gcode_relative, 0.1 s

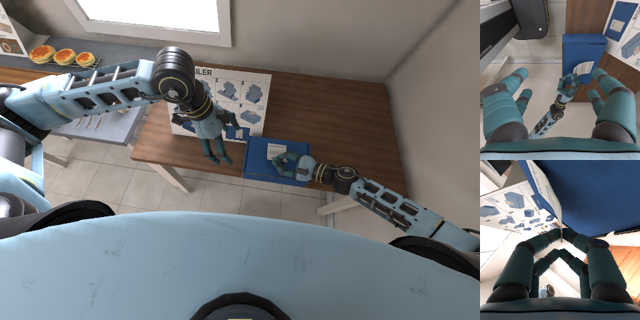R 393 -105 913, 39 82 -42, -76 3 -64, 0, tips 18 -4 131, 19 7 131, -19 4 132, -19 -7 131. L 348 68 1091, -2 -34 -94, 100 -7 0, 90, tips 19 53 132, 19 -53 131, -19 -53 131, -19 53 131. Base. Head 6 66. Camera 112 6 1519, 40 4 -91, 11 -99 0

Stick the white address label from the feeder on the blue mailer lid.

T1 G91 G1 X-1.7 Y-0.1 Z-6.1
